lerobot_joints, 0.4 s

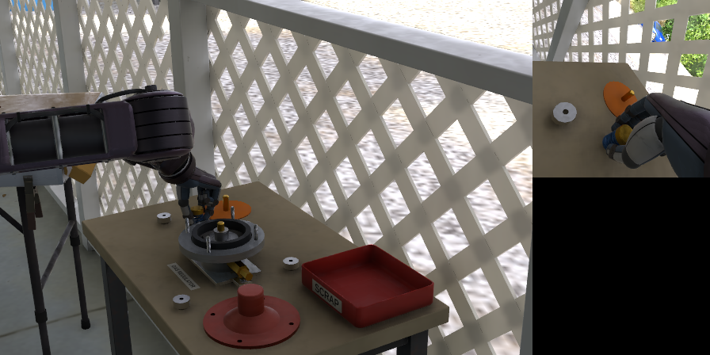R joints 94 38 -115 97 52 -51 74, 579 -121 24, 0 0 -100, 100 9 0, 15, tips 12 24 104, 20 51 105, 5 52 105, -9 35 47, -19 35 43. Torso joints 625. Base. Camera -300 -1114 613, 68 64 -36, 67 -74 -3
{"j1.pos": 94.1, "j2.pos": 37.5, "j3.pos": -114.9, "j4.pos": 96.6, "j5.pos": 51.6, "j6.pos": -50.6, "j7.pos": 74.2, "grip.pos": 19, "thumb_x.pos": 12.4, "thumb_y.pos": 24.1, "thumb_z.pos": 103.9, "index_x.pos": 19.8, "index_y.pos": 51.4, "index_z.pos": 105.2, "middle_x.pos": 5.0, "middle_y.pos": 52.0, "middle_z.pos": 105.0, "ring_x.pos": -8.9, "ring_y.pos": 35.5, "ring_z.pos": 46.7, "little_x.pos": -18.5, "little_y.pos": 34.8, "little_z.pos": 42.5, "t1.pos": 625.5, "forward.pos": 0.0, "left.pos": 0.0, "turn_left.pos": 0.0}

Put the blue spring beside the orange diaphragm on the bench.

{"j1.pos": 94.0, "j2.pos": 37.5, "j3.pos": -114.9, "j4.pos": 96.6, "j5.pos": 51.5, "j6.pos": -50.5, "j7.pos": 74.2, "grip.pos": 21, "thumb_x.pos": 12.4, "thumb_y.pos": 21.9, "thumb_z.pos": 104.0, "index_x.pos": 19.9, "index_y.pos": 53.4, "index_z.pos": 105.2, "middle_x.pos": 5.0, "middle_y.pos": 54.0, "middle_z.pos": 105.0, "ring_x.pos": -9.1, "ring_y.pos": 35.7, "ring_z.pos": 46.6, "little_x.pos": -18.1, "little_y.pos": 34.8, "little_z.pos": 42.9, "t1.pos": 625.5, "forward.pos": -0.1, "left.pos": 0.1, "turn_left.pos": 0.0}
